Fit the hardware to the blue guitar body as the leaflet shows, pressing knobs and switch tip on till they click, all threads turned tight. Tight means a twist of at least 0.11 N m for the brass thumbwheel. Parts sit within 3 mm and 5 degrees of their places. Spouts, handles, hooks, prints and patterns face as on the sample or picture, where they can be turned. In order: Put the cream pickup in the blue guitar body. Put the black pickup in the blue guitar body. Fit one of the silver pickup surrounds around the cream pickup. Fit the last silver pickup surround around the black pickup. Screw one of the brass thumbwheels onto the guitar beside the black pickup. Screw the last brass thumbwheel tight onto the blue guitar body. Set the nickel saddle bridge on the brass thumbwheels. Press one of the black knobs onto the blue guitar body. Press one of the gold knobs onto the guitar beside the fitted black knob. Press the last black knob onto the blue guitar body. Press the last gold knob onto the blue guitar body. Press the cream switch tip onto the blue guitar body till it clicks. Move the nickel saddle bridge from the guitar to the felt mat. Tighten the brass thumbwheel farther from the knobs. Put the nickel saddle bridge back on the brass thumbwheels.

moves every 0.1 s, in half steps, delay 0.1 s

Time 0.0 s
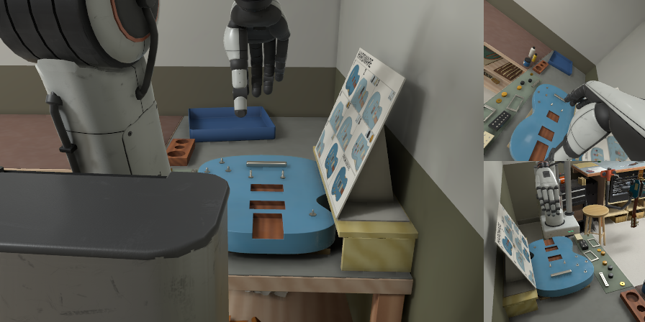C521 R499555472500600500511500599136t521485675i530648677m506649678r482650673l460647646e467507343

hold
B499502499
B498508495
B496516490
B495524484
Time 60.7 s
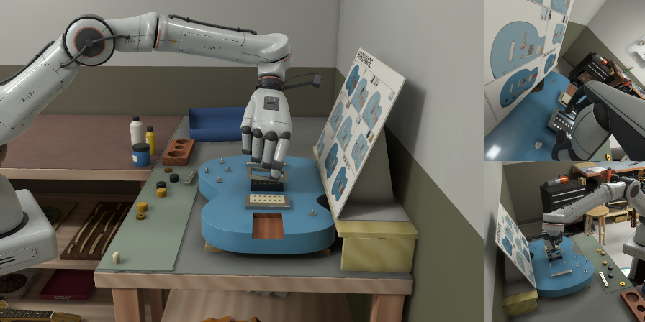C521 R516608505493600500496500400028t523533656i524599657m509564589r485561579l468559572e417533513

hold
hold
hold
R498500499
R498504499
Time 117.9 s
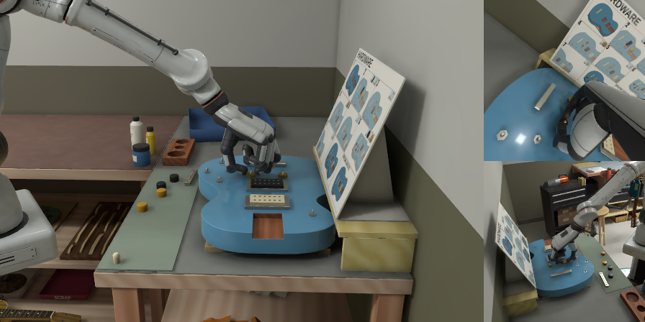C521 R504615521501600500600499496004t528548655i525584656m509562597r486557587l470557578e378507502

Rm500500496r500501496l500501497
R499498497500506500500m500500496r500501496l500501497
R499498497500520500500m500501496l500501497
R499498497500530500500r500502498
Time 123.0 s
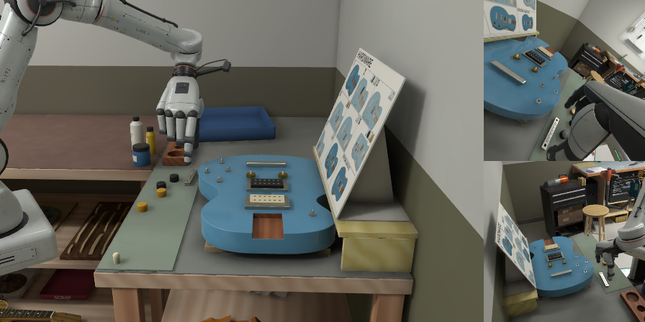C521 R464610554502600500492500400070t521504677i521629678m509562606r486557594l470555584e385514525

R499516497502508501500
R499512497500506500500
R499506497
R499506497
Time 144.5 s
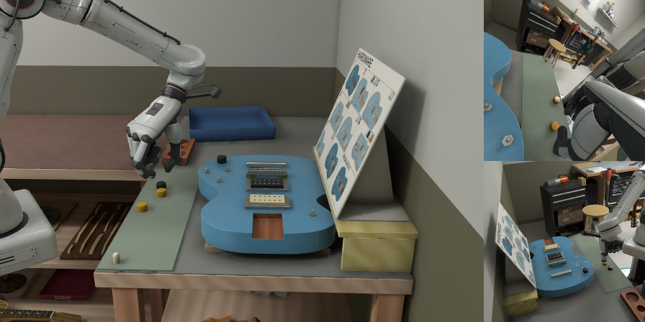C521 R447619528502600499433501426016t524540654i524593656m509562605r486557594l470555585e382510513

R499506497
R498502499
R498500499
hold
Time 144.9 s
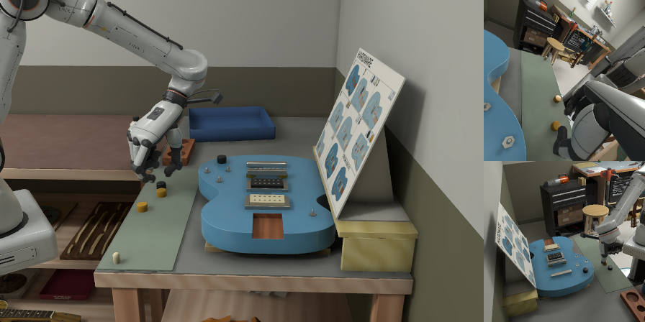C521 R447621528501600499432500427016t524540654i524593656m509562605r486557594l470555585e384510514

hold
R498510499
R500520500
R500526500
R499526497503500499500
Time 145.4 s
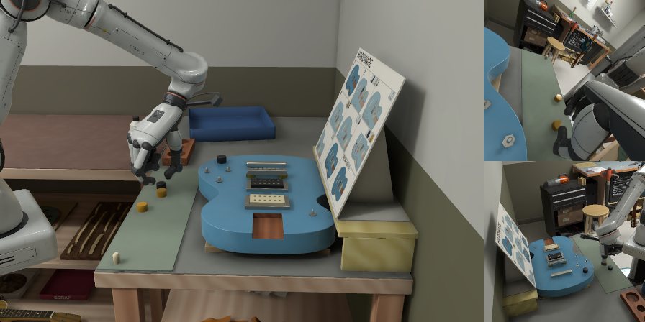C521 R447623528501600499432500427016t524540654i524593656m509562605r486557594l470555585e385511514

R499524497
R498520499
R498518499
R499516497t500503500i500497500
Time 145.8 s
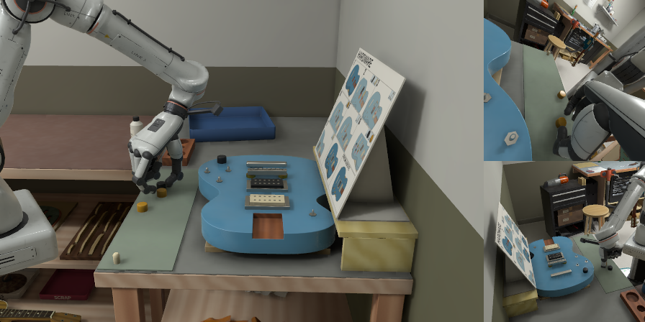C521 R447628528501600500432501427016t524540654i524593656m509562605r486557594l470555585e387512515

R499510497500500500500t500505500i500495500
hold
Ri500495500
Ri501495500
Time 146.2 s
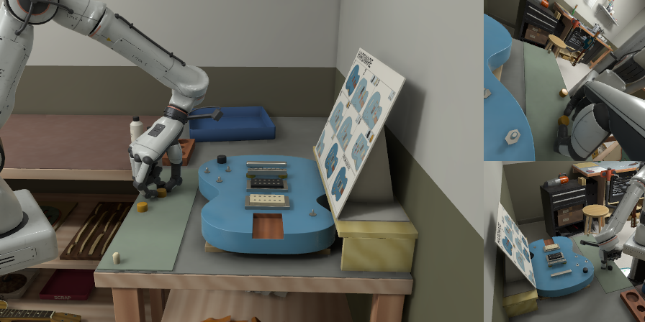C521 R447631528501600500432501427010t524545654i525589657m509562605r486557594l470555585e388512516

Rt500497500i500499499
Rt501501499i501497498m500500498r500500498l500500499
Rt501506497i501494496m500499495r500500496l501500496
Rt501509496i501491496r500500496
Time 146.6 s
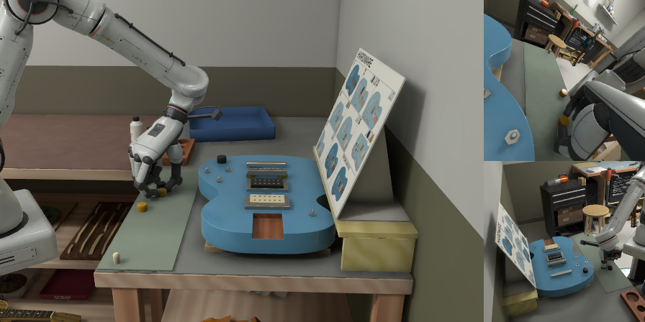C521 R447631528501600500432501427009t524543654i525587656m509562604r486557593l470555584e388512516

Rt501508497m500500495r500500496l501501496
Rt501509497i502491497m500500495r500500496l501501496
Rr500500496
R500488500t501510497m500500496r500501496l500501497
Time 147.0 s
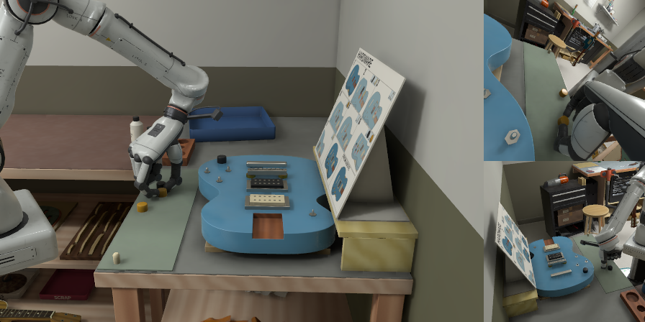C521 R447631528501600500432501427007t524545653i526585656m509561597r486557588l470556578e388512516

R500474500500498500500i501490496m500500496r500501496l500501497
R498450499500494500500
R501428498500488500500m500501496r500501496l500501497
R511412500500486500500
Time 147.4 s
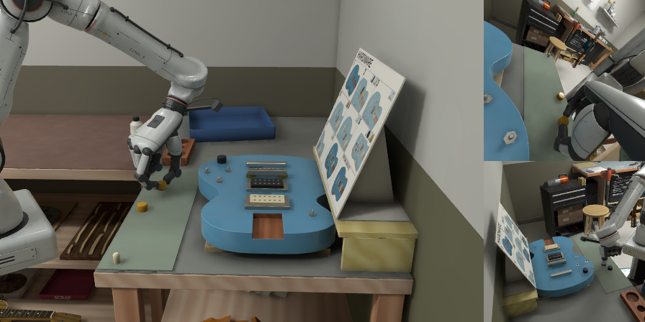C521 R447623528501600500434501425007t524545654i525585656m509561593r486558583l470557575e385511515

R525410502500484500500
R555434504498484499500m500502498r499502498l500501499
R583462505498484499500
R600486506497484501500
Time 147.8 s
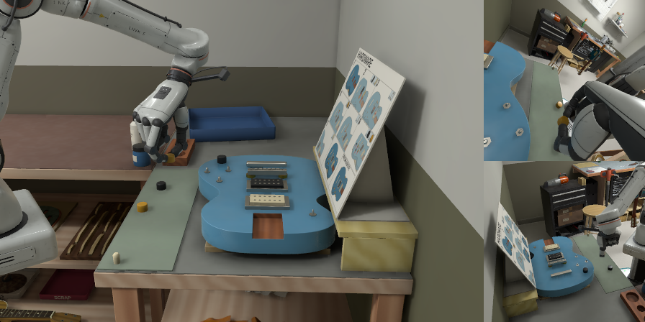C521 R455607529502600500444501417008t524545654i525585656m509564589r486559580l469559573e381509513

R604496506500484500500
R602500505501484498500
R598500505499484497500
R585502506499486497500
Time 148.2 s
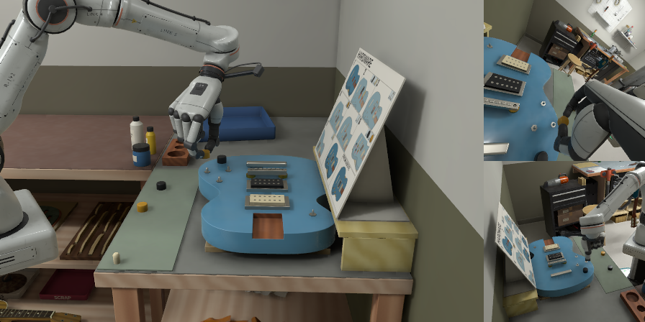C521 R477606531500600500454500411008t524545654i525585656m509564589r486560580l469559572e396517518

R566506502502490496500
R539512500502492496500
R515518500500494496500
R502518501
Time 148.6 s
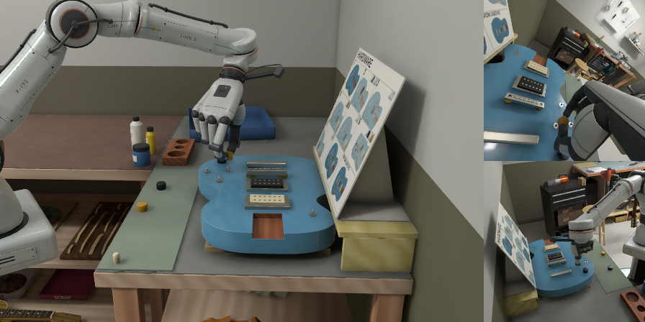C521 R489608531500600500460500408008t524545654i525585656m509564589r486560580l469559572e405525522

R499512497
R499504497
R498502499
hold
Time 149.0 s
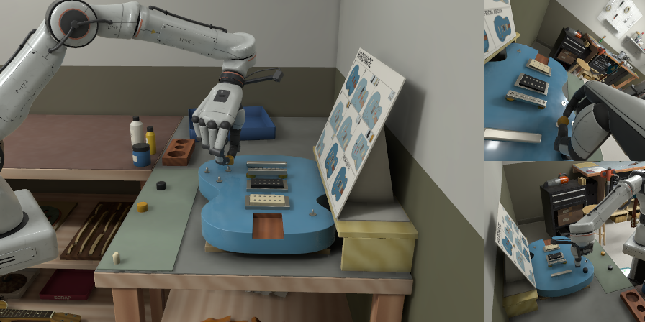C521 R489610531501600500461500408008t524545654i525585656m509564589r486560580l469559572e405525522

hold
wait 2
R499502497
R499506497
R497506497
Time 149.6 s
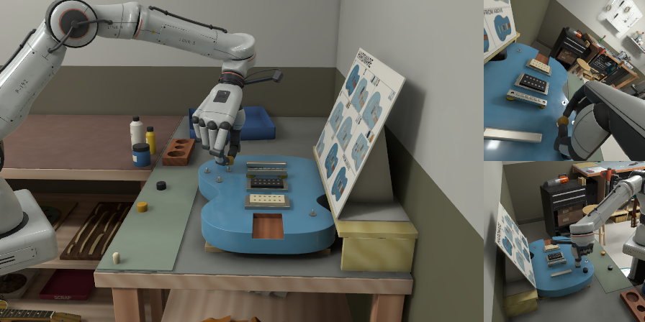C521 R489611532502600500461500408008t524545654i525585656m509564589r486560580l469559572e405525522

R497504497
R496504498
R496504498
R496506498
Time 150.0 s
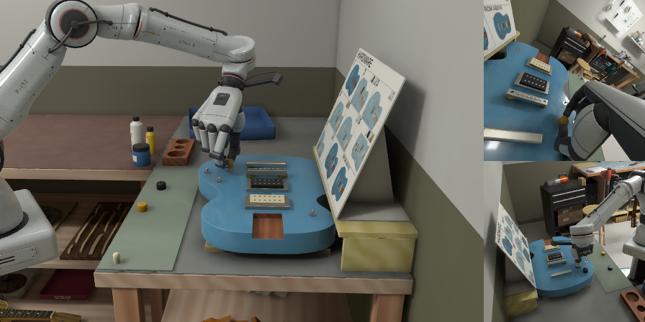C521 R489612531502600500461500408008t524545654i525585656m509564589r486560580l469559572e405525522

R498506499
R498508499
R498508499
R498508499
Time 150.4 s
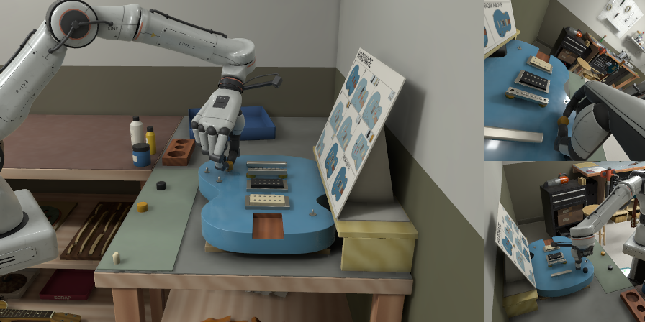C521 R489614531502600500461500408008t524545654i525585656m509564589r486560580l469559572e405525522

R499508497
hold
R498498499
hold
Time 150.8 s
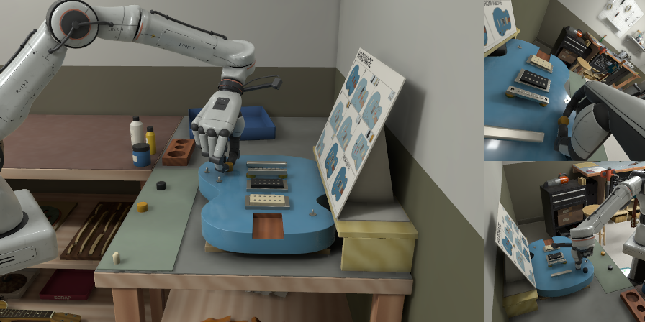C521 R489615531502600500461501408008t524545653i525585656m509564589r486560580l469559572e406525522

hold
hold
hold
hold
R499502497t501512496i503488494m500500501r500501500
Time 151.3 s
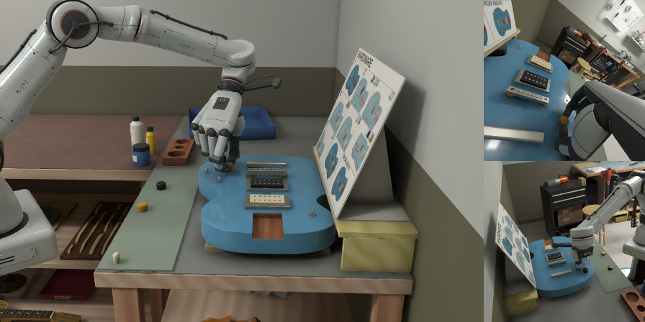C521 R489615531502600500461500408008t524545654i525585656m509564589r486560580l469559572e406525522

R497506497t502519492i504481489m500499501l501500501
R496510498t502522491i504479488
R496514498t503523491i504478488l501500500
R494518498m500500499l500500499
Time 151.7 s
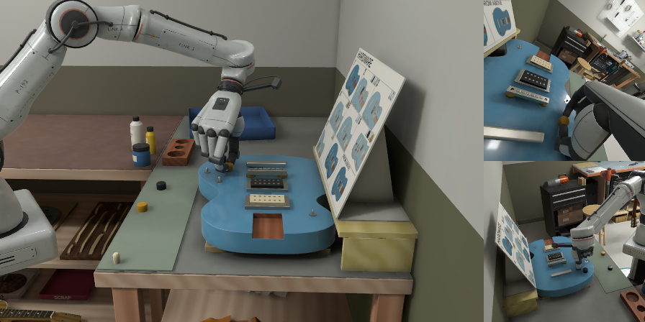C521 R489615531502600500461501408007t523545653i526585656m509563590r486561580l469559573e405525522

R494518498501500503500
R494520498t504524490
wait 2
R494512498
R496506498
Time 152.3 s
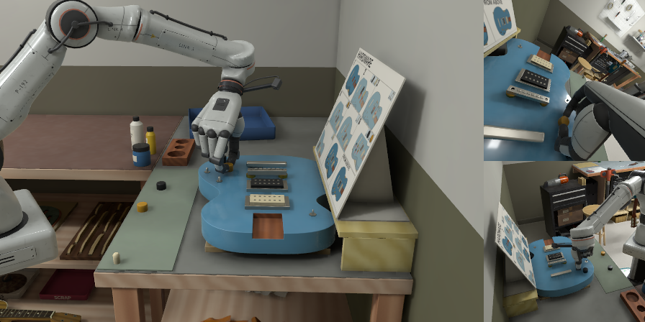C521 R489615531502600500461501408007t523545653i525585655m509563589r486561580l469559572e406525522

R496498498499500502500
R498494499
R498492499
hold
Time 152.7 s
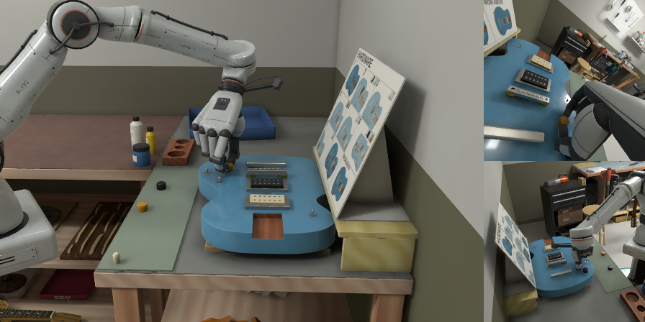C521 R489615531501600500461500408007t523546654i525584656m509563589r486561580l469559572e406526522

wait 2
R498496499t502512495i502488494
Rt500500499i500499500
R498498499t500499500i500501500
Rt500498500i500502500
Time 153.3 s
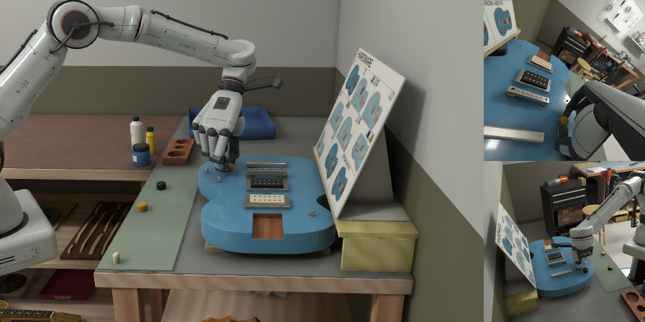C521 R489614531501600500461500408009t523544655i525585657m509563589r486561580l469559572e406526522

Rt500498500i500502499
Rt500498500i499502500
Rt500498500i499502500
R498496499t501500500m500500501r500500501l500500501
R499488497t501501500i500502500m500499508r500498506l500499502
R496476498t501500500i500503500m500497510r500498505l501497507
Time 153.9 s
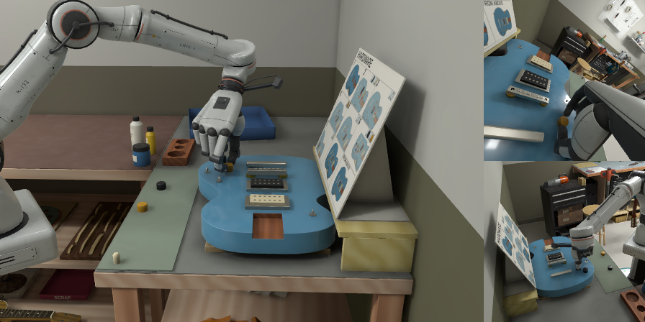C521 R489614531501600500461500408013t523542655i525589657m509563590r486561581l468559573e406526522

R488468502t501498500i500504500m500498511r500498509l501498504
R474468504t500498500m500500508l501498507
R446478509m500501506r500499507l501499506
R418492513r500500503l501499506
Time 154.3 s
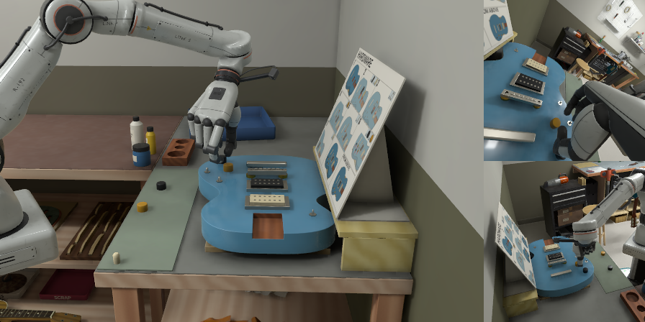C521 R485608532501600500461501408015t524541655i525593657m509561603r486558590l469556580e403523521

R401498516r500499502
R400498516
R401498518
R401500518
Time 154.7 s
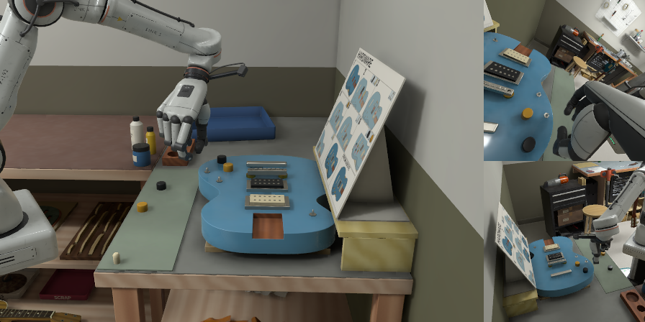C521 R465608536502600500461501408016t524540655i525593657m509562605r486557593l470555585e389514519

R406510516
R414522513
R447536508
R479546504
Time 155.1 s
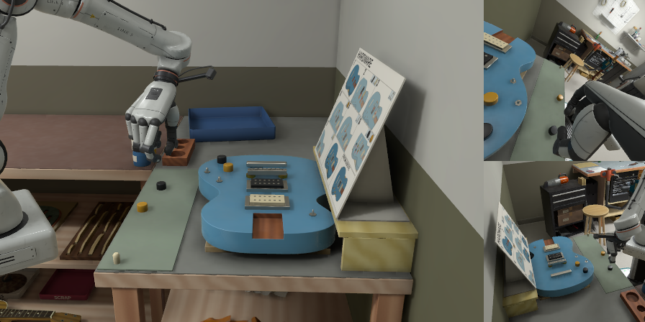C521 R446611539502600500461501408016t524540655i525593657m509562605r486557593l470555585e377508515

R496542500
R501528498
R499516497
R498510499
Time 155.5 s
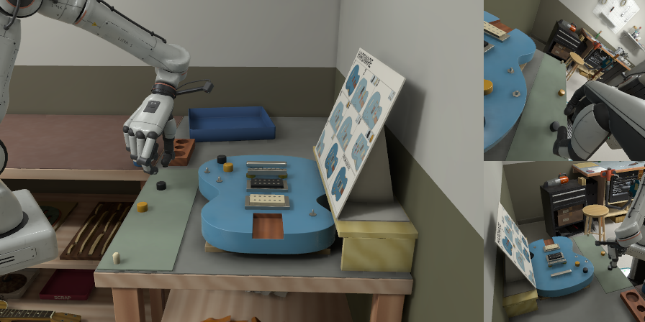C521 R445619539501600500461500408016t524540655i525593657m509562605r486557593l470555585e378509517

hold
R499502497
R499500497
hold
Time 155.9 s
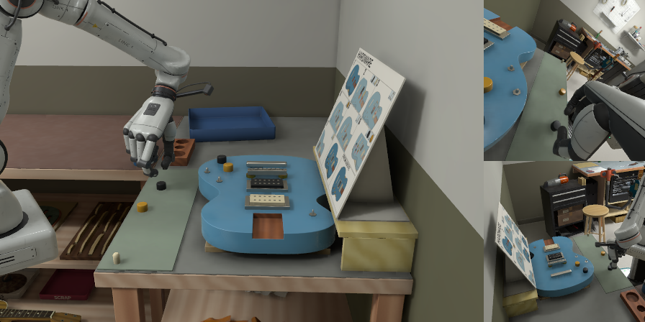C521 R445621539501600500461500408016t524540655i525593657m509562605r486557593l470555585e379509517

hold
R501508498
R501520498
R498526499
R498526499
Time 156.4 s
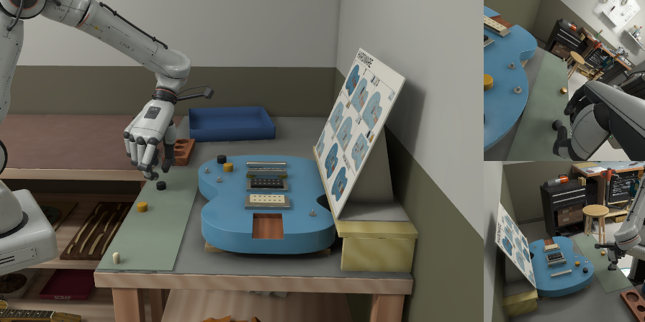C521 R445623539501600500461500408016t524540655i525593657m509562605r486557593l470555585e380510518

R498524499
R501522498
R499518497
R499516497t500503500i500497500
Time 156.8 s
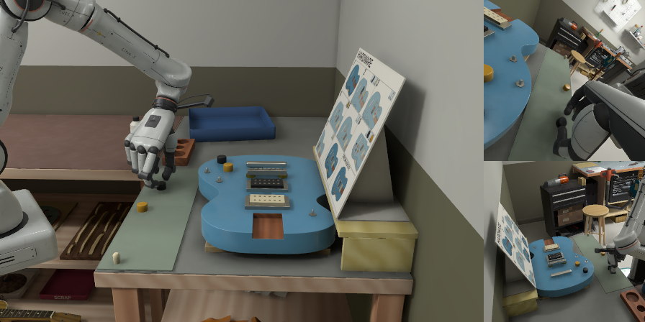C521 R445629539501600500461500408016t524540655i525593657m509562605r486557593l470555585e382511520

R498510499t500505500i500494500
hold
Ri501494499
R499498497i501494499
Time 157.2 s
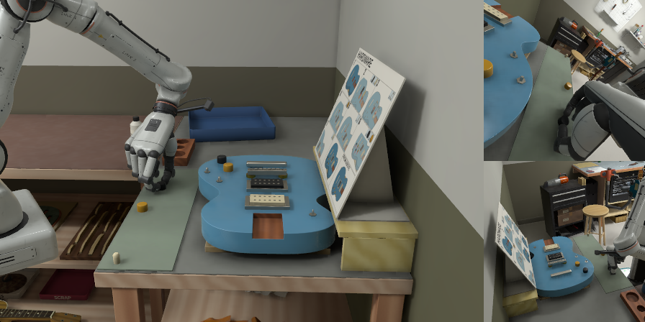C521 R445631540501600500461500408009t524544655i525589657m509562605r486557593l470555585e383512520

Rt500499499i500497499
Rt501504497i501495497m500500496r500501497l500501497
Rt501509496i501492496r500500496l501501496
Rm500500495r500500496
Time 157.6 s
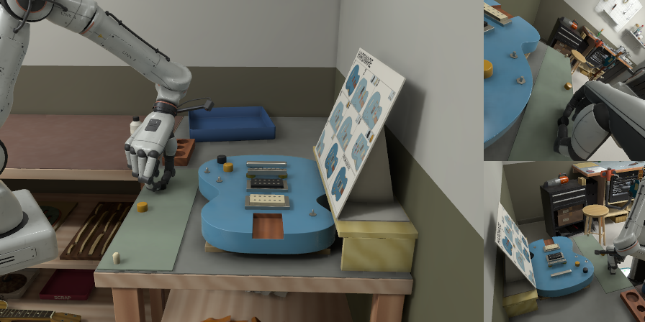C521 R445631539501600500461501408008t524544654i525585656m509562603r486557592l470556583e383512520

Rt501510497i501490496m500500495r500500496l501501496
Ri502490496r500500496
Rm500500496r500501496l501501497
R500488500m500500496r500501496l500501497
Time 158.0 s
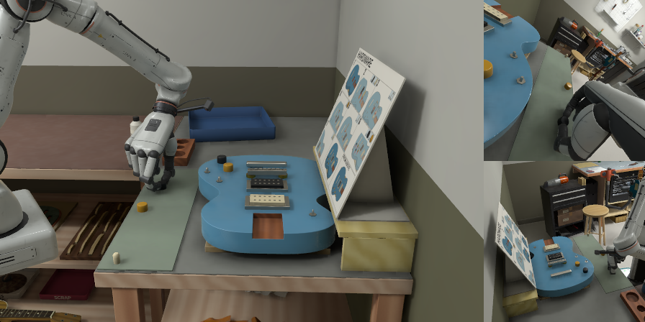C521 R445631539501600500461500408007t524545654i525585656m509562597r486557586l470557578e383512520

R498472499500498500500t501510496m500500496r500501496l500501497
R499448497500492500500m500500496r499501496l500501497
R501428498500486500500m500501496r499501497l500501497
R512412497500482500500
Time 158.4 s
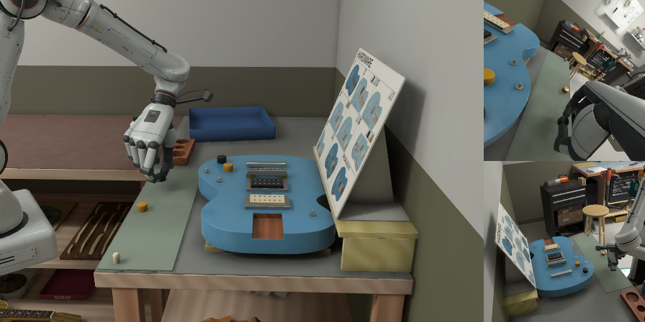C521 R445623539501600500465501406007t524545654i526585656m509562592r486558582l470558574e380510518

R526410490500482500500m500502498r500502498l500501498
R554432480500482500500
R582462472498482499500
R597486468497482501500
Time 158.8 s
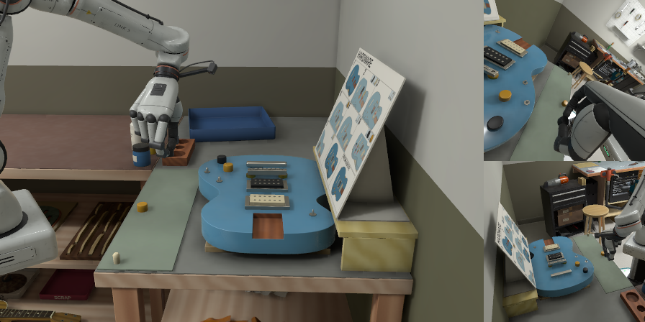C521 R453606537501600501478501402008t524545654i526585656m509564589r486560579l469560572e375507514

R597498468498480499500
R584502471499482497500
R566504478499486497500
R539512486499492497500
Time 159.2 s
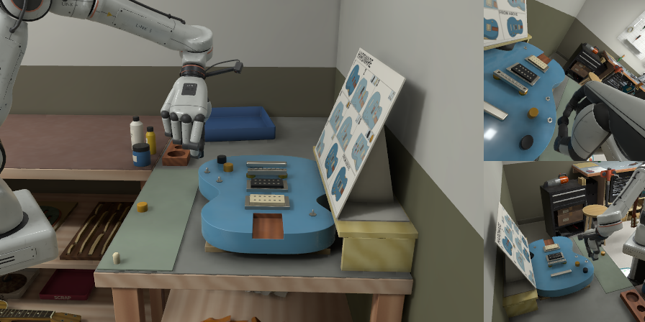C521 R472606531500600500491500400008t524545654i526585656m509564589r486560579l469560572e384511516

R514520493501494498500
R502518496
R499512497
R501506498499500497500
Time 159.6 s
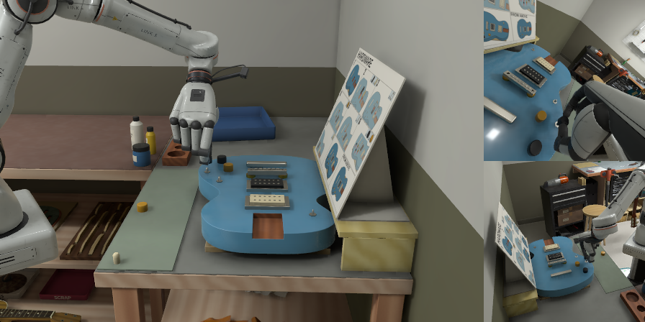C521 R476609529500600500495500400008t524545654i526585656m509564589r486560579l469560572e387512516

R499502497
R498500499
R498500499
hold
hold
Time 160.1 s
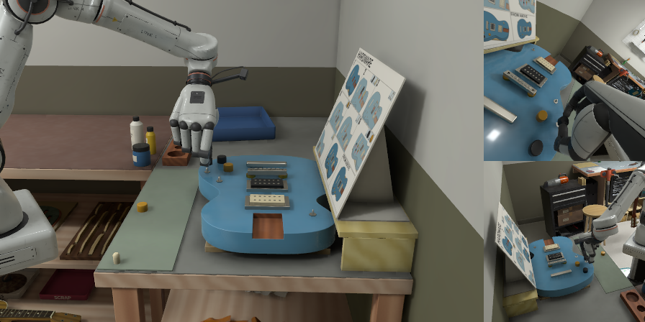C521 R476610529501600500495500400008t524545654i526585656m509564589r486560579l469560572e387512516

hold
R499502497
R499506497
R497506497
R497504497
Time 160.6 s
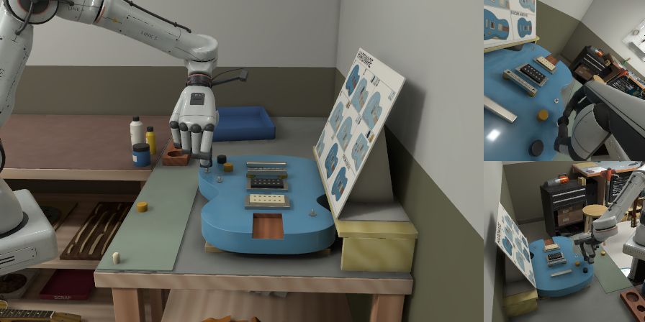C521 R476611529501600500495500400008t524545654i526585656m509564589r486560579l469560572e387512516

R497504497
R497506497
R496506498
R498506499
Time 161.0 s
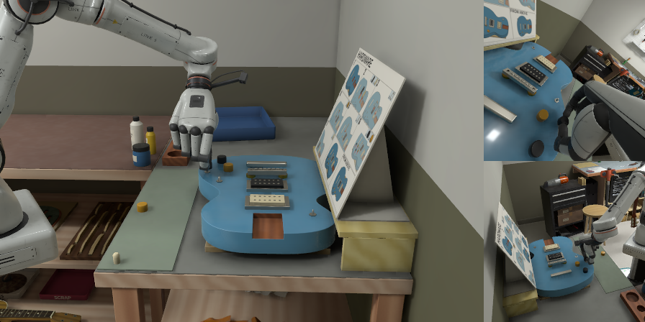C521 R476613529501600500495500400008t524545654i526585656m509564589r486560579l469560572e387512516

R498508499
R498508499
R498508499
R500508500t502510497r499501500
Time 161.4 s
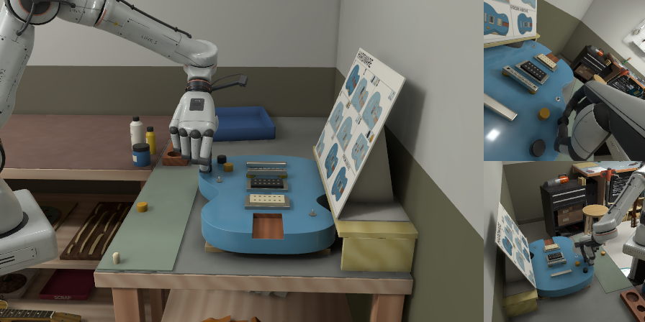C521 R476615529501600500495500400008t524545654i526585656m509564589r486560579l469560572e388513517

hold
R498498499
hold
hold
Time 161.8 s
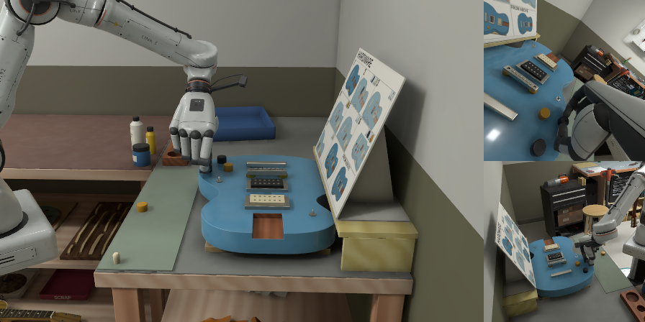C521 R476615529501600500495500400008t525545654i526585656m509564589r485561580l469560572e388513517

hold
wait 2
R499504497t502513495i502488495l500500501
R497506497t503520491i503482490m500500501r500500501l501499501
R496510498t503523490i504479489
